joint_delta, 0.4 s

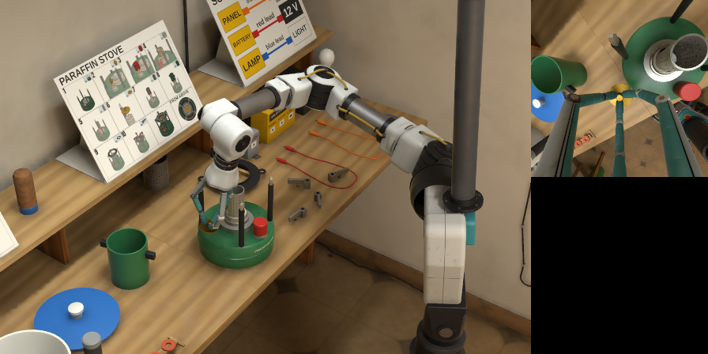R joints 110 37 -92 92 -91 90 57, 618 -111 163, 22 -3 -98, -97 4 -22, 9, tips 0 -11 199, 10 6 199, -9 5 199. Torso joints 260. Base. Camera 250 1509 1534, 11 -80 -59, -99 -15 2

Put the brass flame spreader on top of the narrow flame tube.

R549586526527542570442491t500511497i486491494m513491495 T501 B500500500
